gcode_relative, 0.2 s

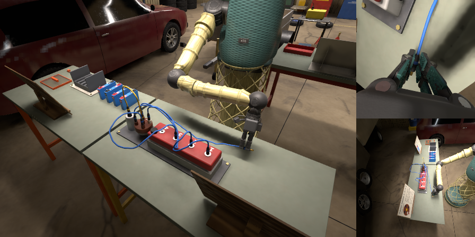R 720 146 73, 33 -3 -94, -94 0 -33, 14. Camera 1478 140 815, -71 -33 -63, -40 92 -4

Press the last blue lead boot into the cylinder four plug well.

G91 G1 X-0.9 Y-11.4 Z19.1 A-4.3 B-1.4 C1.7 S0.0
